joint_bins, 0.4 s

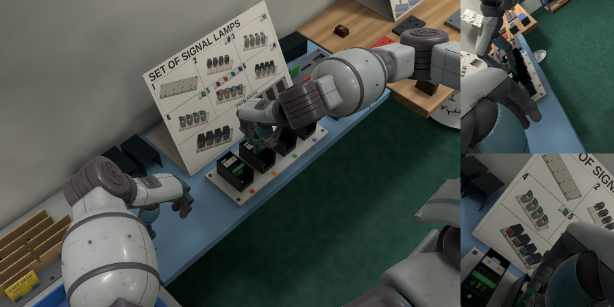R joints 89 24 -74 119 29 -105 75, 641 48 115, 2 -11 -99, 100 1 2, 3, tips 22 45 153, 29 68 155, 6 69 154. L joints 110 77 -88 105 122 -70 -71, 598 381 165, 1 0 -100, 1 100 0, 62, tips 21 -16 153, 30 -99 155, 5 -99 155. Torso joints 440. Base. Camera 62 722 1173, 44 -44 -78, -71 -71 0

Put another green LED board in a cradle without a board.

118 139 137 134 128 148 133 0 128 128 128 128 128 128 128 128 128 128 128 128 128 128 128 128 133 128 128 128 128 128 128 128 128 128 128 128 128 128
